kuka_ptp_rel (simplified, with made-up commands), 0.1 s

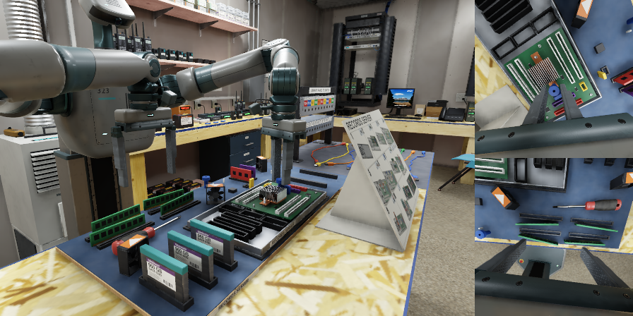R joints 94 29 -82 136 -81 94 -72, 390 -88 110, 0 0 -100, 0 -100 0, 128. L joints 112 32 -118 100 106 -72 131, 619 177 80, 0 0 -100, -94 33 0, 31. Torso joints 635. Camera 993 -475 325, -61 75 -24, 78 63 0

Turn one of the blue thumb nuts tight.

L: PTP_REL {A1 -0.33, A2 0.25, A3 0.54, A4 0.19, A5 -0.35, A6 -0.35, A7 -4.31}
L: GRIP(0.0)
